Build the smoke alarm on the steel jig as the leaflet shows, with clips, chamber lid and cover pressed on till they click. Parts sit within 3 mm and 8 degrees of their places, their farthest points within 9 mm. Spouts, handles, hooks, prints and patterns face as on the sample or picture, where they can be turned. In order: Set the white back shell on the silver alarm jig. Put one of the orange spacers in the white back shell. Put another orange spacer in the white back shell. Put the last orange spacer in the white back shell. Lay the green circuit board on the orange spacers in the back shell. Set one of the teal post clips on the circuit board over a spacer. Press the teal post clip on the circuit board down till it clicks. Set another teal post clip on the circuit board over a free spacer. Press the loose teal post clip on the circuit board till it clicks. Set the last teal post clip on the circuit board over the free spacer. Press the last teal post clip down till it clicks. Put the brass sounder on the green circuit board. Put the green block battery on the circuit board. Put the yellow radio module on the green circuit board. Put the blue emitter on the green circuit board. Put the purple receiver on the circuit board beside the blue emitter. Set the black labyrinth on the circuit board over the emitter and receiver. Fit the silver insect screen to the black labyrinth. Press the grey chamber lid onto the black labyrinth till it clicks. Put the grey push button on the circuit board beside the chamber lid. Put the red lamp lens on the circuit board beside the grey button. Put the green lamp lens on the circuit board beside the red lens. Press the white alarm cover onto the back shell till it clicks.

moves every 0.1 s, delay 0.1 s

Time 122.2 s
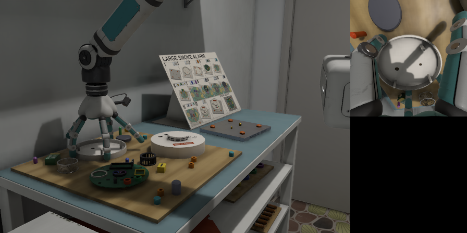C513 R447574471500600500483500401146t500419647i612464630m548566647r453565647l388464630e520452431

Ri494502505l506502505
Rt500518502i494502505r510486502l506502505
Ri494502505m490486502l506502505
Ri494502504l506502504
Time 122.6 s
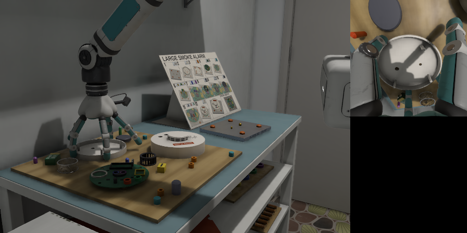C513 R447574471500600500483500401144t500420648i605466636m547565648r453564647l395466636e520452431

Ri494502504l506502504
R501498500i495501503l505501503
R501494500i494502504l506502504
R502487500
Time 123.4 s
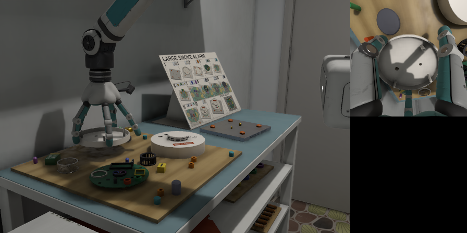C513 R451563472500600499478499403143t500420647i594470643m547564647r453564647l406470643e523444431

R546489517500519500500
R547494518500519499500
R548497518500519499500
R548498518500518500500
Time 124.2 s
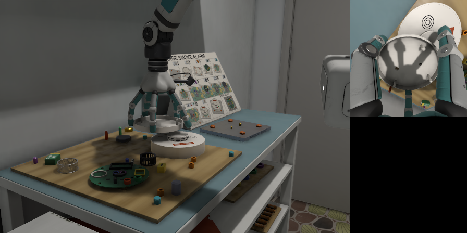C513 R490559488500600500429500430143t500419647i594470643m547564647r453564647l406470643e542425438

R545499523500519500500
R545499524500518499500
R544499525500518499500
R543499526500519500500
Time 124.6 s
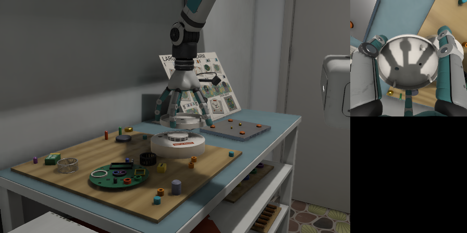C513 R510559499500600499412500452143t500419647i594470643m547564647r453564647l406470643e552422443

R542499528500519500500
R541499529500518499500m491487502r509486502
R540499530500518499500
R539499531501519500500
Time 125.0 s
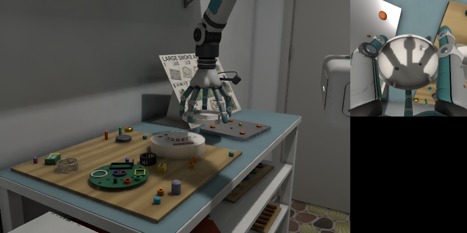C513 R527559511500600499402500478143t500419647i594470643m547564647r453564647l406470643e560422449

R539500532501519500500
R539501532500518499500
R538505532500518499500
R535509530501518500500
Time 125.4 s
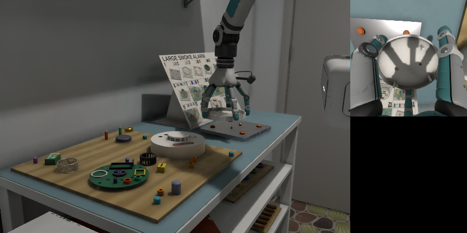C513 R544560525500600499400500506143t500419647i594470643m547564647r453564647l406470643e569426456

R529515523501516500500
R521518516500513500500
R512516509500508500500
R505511503501504499500
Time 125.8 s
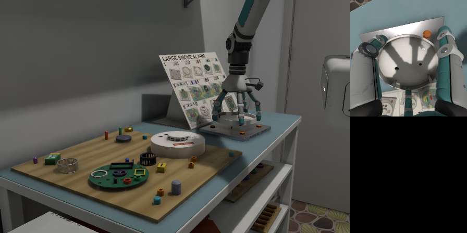C513 R555567535499600499404500528143t500419647i594470643m547564647r453564647l406470643e574433463

R501504499
hold
R500499499
hold
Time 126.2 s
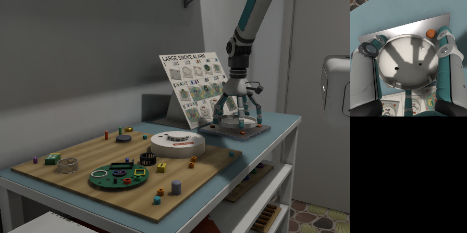C513 R555569536500600500405500530143t500419647i594470643m547564647r453564647l406470643e574436465

hold
hold
R500498498
R500498497
hold
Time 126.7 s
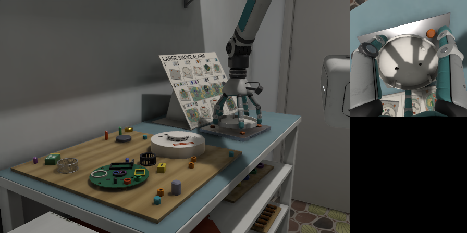C513 R555569535500600500405500530143t500419647i594470643m547564647r453564647l406470643e574436465

hold
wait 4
R500498498500500501500
R501499497
R501499497
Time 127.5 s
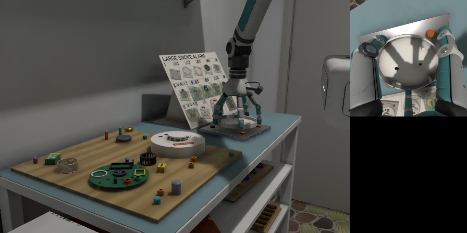C513 R555569535500600500405500530143t500419647i594470643m547564647r453564647l406470643e574435465

R501500498
R500501499
R500503499
R500503499
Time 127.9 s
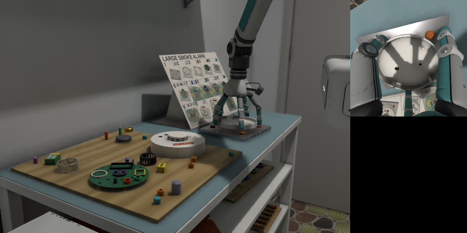C513 R555570535500600500405500530143t500419647i594470643m547564647r453564647l406470643e574436465

R501503498
R501502498
R501502499
hold
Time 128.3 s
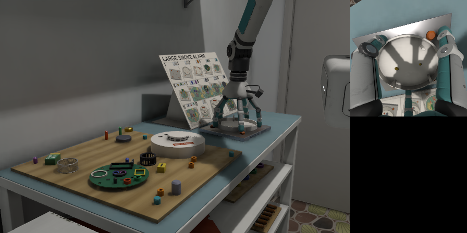C513 R555572535500600500405500530143t500419647i594470643m547564647r453563647l406470643e574437465

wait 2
Rt500510501m496494501r504493501
Rt500499500m500500501r500500501
Rm500501500r500501500
R500499498
Rt500500501m501500500r500501500
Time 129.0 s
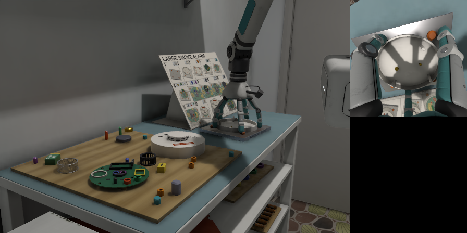C513 R555572535500600500405500530147t500417647i594470643m547565647r452565647l406470643e574437466

Rt500499500m501501500r499501500
Rt500496500m503504500r497503500
Rt500496500m502503500
Ri504499497m502503500r498503500l496499497
Ri510497493m501502500r499503500l490497493
R501495499i511496492m501502500l489496492
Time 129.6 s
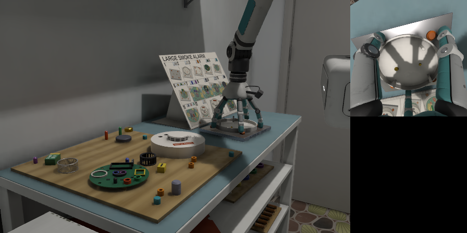C513 R555572535500600500405500530156t500413647i594470643m550569647r449569647l406470643e574437466

R501489499t500499500i512496491r499502500l488496491
R499482495500501500500t500502499i512496490m498498499r502498499l488496490
R495476488500502500500t500506499i509497493m496494499r504494499l491497493
R491476481500503500500t500509500m494492500r506492500
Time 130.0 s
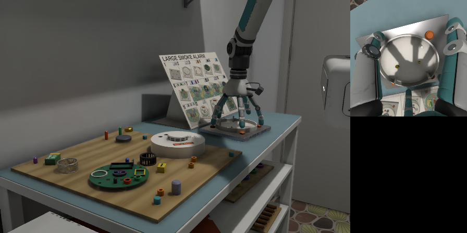C513 R555569534500600499405500531158t500412647i607465634m551570647r449571647l393465634e574434464

R488482474500504500500t500510500m494492500r506491500
R487488470500504500500t500509500m494492500r506491500
R485492468500504500500t500507500m494491500r507491500
R485495467500504500500t500506500m494491500r507491500
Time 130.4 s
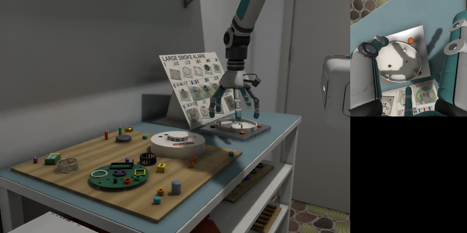C513 R550561524500600500407500536134t500424647i613463629m544561647r456560647l387463629e572425457

R485497466500504500500t500506500m493491500r507491500
R486498467500505500500t500507500m493491500r507491500
R485498467499505500500t500507500m493491500r507490500
R485499467499504501500t500508500m493490500r507490500
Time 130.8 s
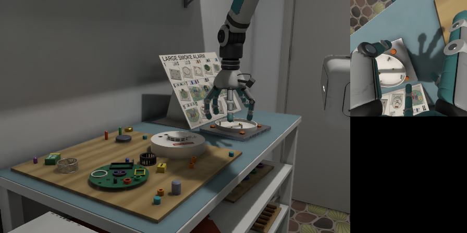C513 R544560510500600500409500542112t500432647i613463629m536550647r464550647l387463629e569419450

R485499468500504501500t500508500m493490500r507490500
R486499468500504500500t500509500m493490500r507490500
R485499467500504500500t500508500m493490500r507490500
R485499467499505500500t500509500m493490500r507490500
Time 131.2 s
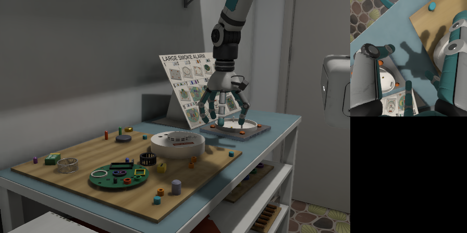C513 R537560496500600500412500548087t500441647i613463629m528539647r472539647l387463629e566415443

R485499467499505500500t500510500m493490500r507490500
R485499468500504500500t500511500m493490500r507490500
R486499468500504501500t500511500m493490500r507490500
R486499467500504501500t500511500m493490500r507490500
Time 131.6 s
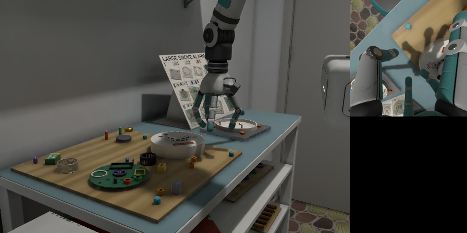C513 R530560482500600500416500554061t500453647i613463629m520528647r480527647l387463629e562412437

R486498467499504500500t500512500m493490500
R485499468499504500500t500512500m496495500r504495500
R485499468500505500500t500512499m497496499r503496499
R486500468500505500500t500511499
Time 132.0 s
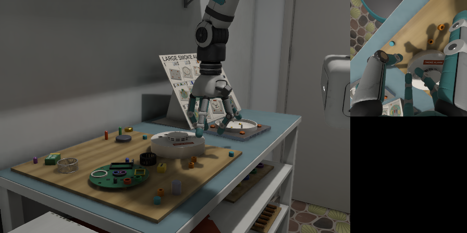C513 R523559468500600500419500559036t500467647i613463629m513518647r486518647l387463629e558409430

R486501468500504501500t500502499m498497499
R485502468499504501500t500504498i498500501m496494497r504495497l502500501
R485504468499504500500t500501500i499500500m500499500r501500500l501500500
R487508470500504500500t500503501i500500499m501501501r500501501l500500499
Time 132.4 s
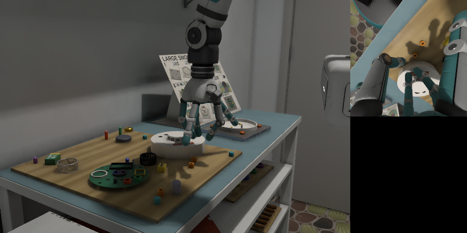C513 R517560454500600500423500564025t500475646i612463630m511515646r489515646l388463630e555408423

R488513473500504501500i502500499l498500499
R492514480499503501500t500503501r499501501
R496513490499502500500t500505498i500500501m497496498r503496498l500500501
R499508497t500502500i499500501m500501500r499500500l501500501
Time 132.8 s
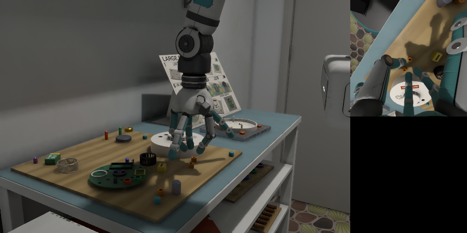C513 R511565443500600500427500568024t500478647i613463628m512515647r489516647l387463628e548410420

Rm500501500
R501500500r498502501
Ri501500499l499500499
hold
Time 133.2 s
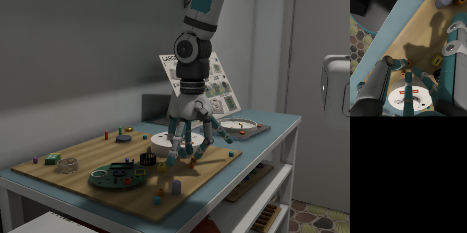C513 R511568442500600500428500569023t500480647i611464631m511516647r489515647l389464631e546412421

hold
Ri502499498l498499498
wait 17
R502500501
hold
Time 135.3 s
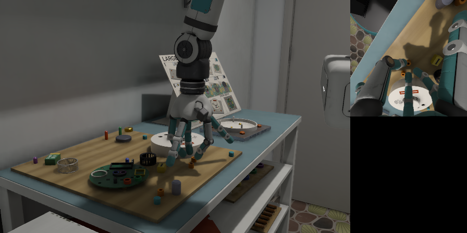C513 R511568442500600500428500569023t500480647i613463629m511516647r488516647l387463629e546412421

hold
R501499501
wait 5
R500503500
R500507500
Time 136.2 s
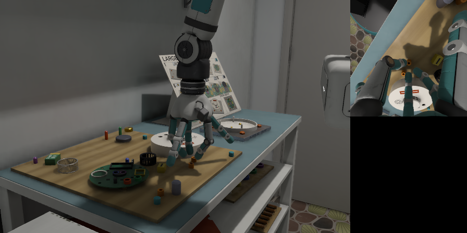C513 R511568442500600500428500569023t500480647i613463629m511516647r488516647l387463629e546412421

R500511499
R501512499
R501510500
R501507501
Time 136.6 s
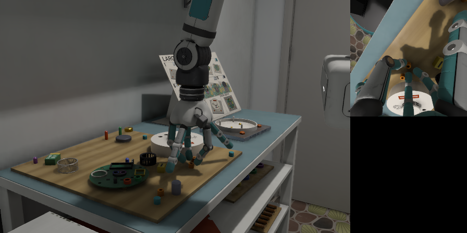C513 R511572442500600499428501569023t500480647i613463629m511516647r488516647l387463629e543415423

hold
hold
R501499500
Rt500504500m498497500r502497500
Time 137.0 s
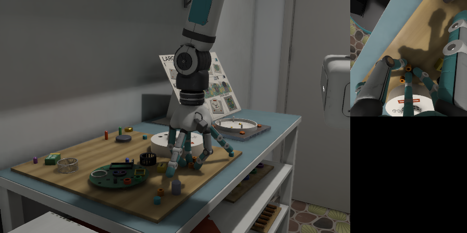C513 R511574442500600499428500569023t500480647i613463629m511516647r488516647l387463629e542416424

Rt500505500m497496500r503496500
Rt500505500m497496500
Rt500505500m497495500r504495500
Rt500505500m497495500r504496500
